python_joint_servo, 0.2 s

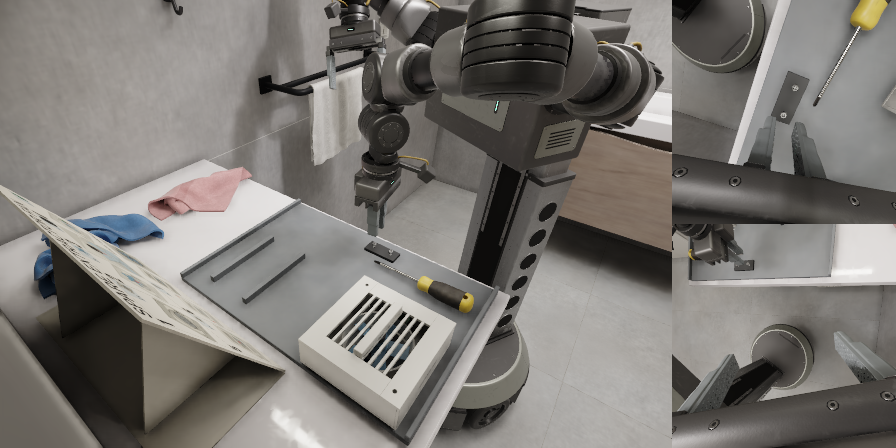R joints 129 46 -88 144 -60 25 -20, 354 -152 273, 14 41 -90, 71 -68 -20, 110. L joints 110 19 -112 120 -67 9 137, 440 136 72, 0 0 -100, 79 61 0, 20. Torso joints 704. Base. Camera 758 675 527, -32 -74 -59, -92 39 0
right.servo_j([2.260, 0.807, -1.540, 2.509, -1.041, 0.442, -0.346])
right.gripper.move(0.110)
left.servo_j([1.913, 0.329, -1.962, 2.094, -1.177, 0.150, 2.385])
left.gripper.move(0.020)
torso.move(0.704)
base.move(0.000, 0.000, 0.000)

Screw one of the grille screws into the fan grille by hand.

right.servo_j([2.260, 0.809, -1.540, 2.511, -1.041, 0.442, -0.347])
left.servo_j([1.909, 0.328, -1.960, 2.092, -1.176, 0.147, 2.398])
